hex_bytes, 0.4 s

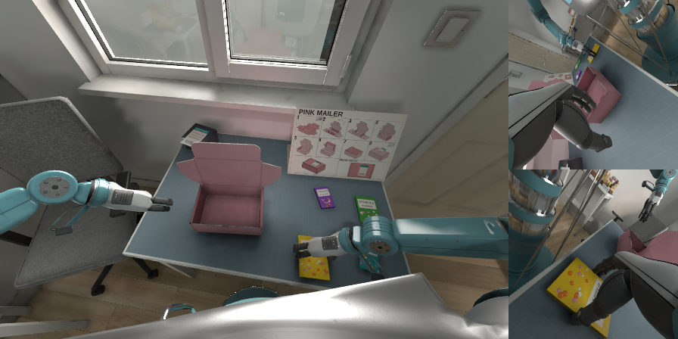R 189 639 136, 0 100 0, -99 0 10, 85, tips 15 -3 125, 21 97 126, 5 97 125. L -299 508 245, 0 94 34, -100 -1 3, 62, tips 15 -8 125, 21 -86 125, 4 -85 125. Base. Camera 654, 0 80 60, 100 0 0

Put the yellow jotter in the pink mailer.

7849275677FE7FF7F244D8008008008008008008008008008008008008008008005AA800800800800800800800800800800800800
